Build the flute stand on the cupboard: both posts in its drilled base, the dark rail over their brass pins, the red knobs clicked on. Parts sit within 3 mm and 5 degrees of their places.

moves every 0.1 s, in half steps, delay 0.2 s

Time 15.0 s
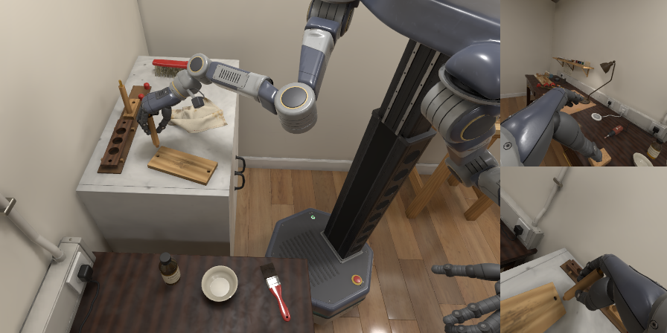C549 R434666433474596493408473471012t515533624i524561625m506560625r490543556l478542551e531618403 L587636303416554510532533589096t515512623i521394624m504394625r487393622l472396602e647650391

R500508503
hold
hold
hold
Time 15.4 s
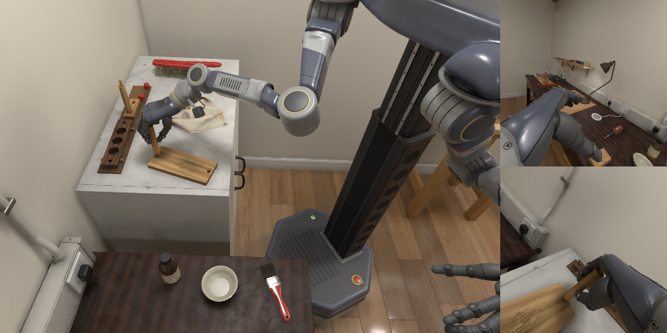C549 R434671430474596492409473470012t515533624i524561625m506560625r490543556l478542551e533620404 L587636303416554510532533589096t515512623i521394624m504394625r487393622l472396602e647650391

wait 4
Rt500519493i498491497
R502500504
hold
hold
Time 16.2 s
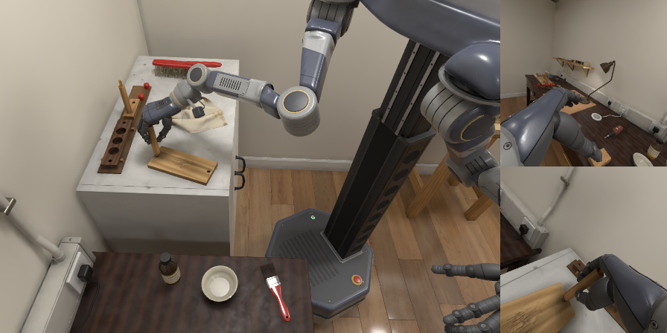C549 R434671430474596492409473470012t515533624i524561625m506560625r490543556l478542551e533620404 L587636303416554510532533589096t515512623i521394624m504394625r487393622l472396602e647650391

hold
R500500503
R497502503
R496504505
R499506504
R502510504
